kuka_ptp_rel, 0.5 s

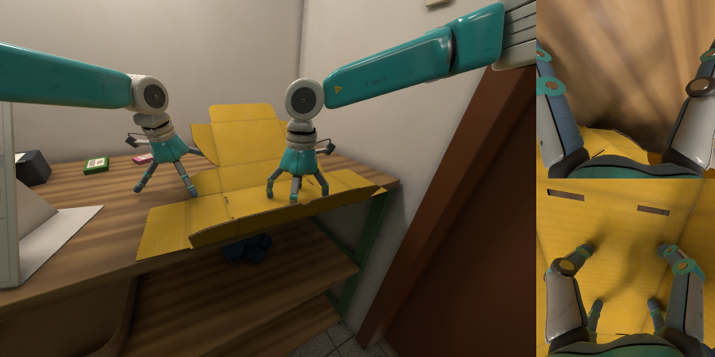R joints 75 44 -86 88 -95 71 91, 485 -183 865, -1 1 -100, -86 51 1, 107, tips 0 -62 123, 61 0 123, 0 59 124, -61 0 123. L joints 78 14 -73 37 78 -64 -121, 643 80 879, 25 -12 -96, 91 37 19, 126, tips 0 105 99, 104 0 100, 0 -102 102, -105 0 99. Torso joints 480. Base. Head -16 28. Camera 164 -24 1102, 85 -24 -47, -27 -96 0

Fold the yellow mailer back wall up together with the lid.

R: GRIP(118.1)
R: SET_middle({middle_x 0.0, middle_y 3.1, middle_z -1.6})
R: SET_ring({ring_x -1.0, ring_y 0.0, ring_z -0.1})
L: PTP_REL {A1 0.50, A2 0.64, A3 -1.40, A4 0.74, A5 1.65, A6 1.07, A7 -0.89}
L: SET_ring({ring_x -0.3, ring_y 0.0, ring_z -0.9})
